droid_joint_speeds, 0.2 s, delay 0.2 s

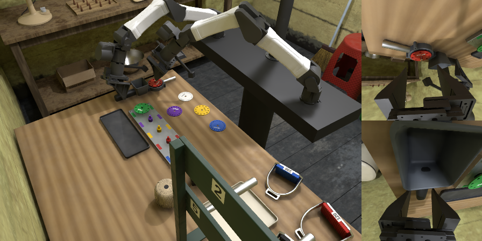R joints 7 69 44 41 81 10, 633 -199 19, 41 21 -89, -2 98 22, 50. L joints 51 57 60 21 91 -1, 450 -178 74, 43 -51 -74, 78 62 3, 75. Camera 901 828 823, -35 -64 -68, -87 50 -3

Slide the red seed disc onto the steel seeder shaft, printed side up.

[0.00, -0.02, -0.10, 0.19, 0.00, 0.00, 0.33, 0.00, -0.72, 0.97, -0.26, 0.00, 0.00, 0.00]
